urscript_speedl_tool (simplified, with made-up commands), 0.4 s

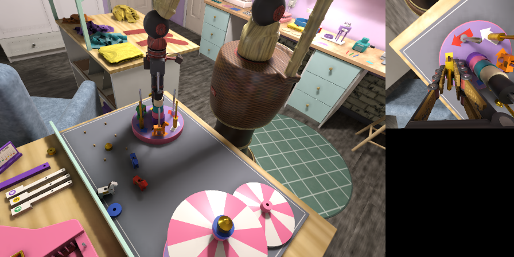R -87 513 697, 0 100 0, 17 0 -98, 17. Camera 618, 8 70 71, 99 -12 0

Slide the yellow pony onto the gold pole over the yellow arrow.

speedl(in_tool([0.000, -0.001, 0.001, 0.00, 0.00, 0.00]), a=5)
rq_move(197)
